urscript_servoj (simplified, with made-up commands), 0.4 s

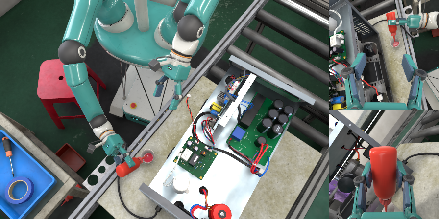R joints -13 84 70 131 62 -122, 670 180 886, 56 82 11, 58 -29 -76, 42. L joints -2 -11 130 -35 20 165, 457 251 1103, 69 -8 -72, -46 -81 -36, 70. Torso joints 534. Camera 777 377 1876, -35 -14 -93, -35 94 -1
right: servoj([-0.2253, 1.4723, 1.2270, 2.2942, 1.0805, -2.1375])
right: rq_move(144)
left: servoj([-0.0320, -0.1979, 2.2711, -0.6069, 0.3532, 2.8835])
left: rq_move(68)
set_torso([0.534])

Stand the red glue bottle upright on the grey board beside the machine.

right: servoj([-0.2274, 1.4724, 1.2251, 2.2958, 1.0782, -2.1362])
right: rq_move(149)
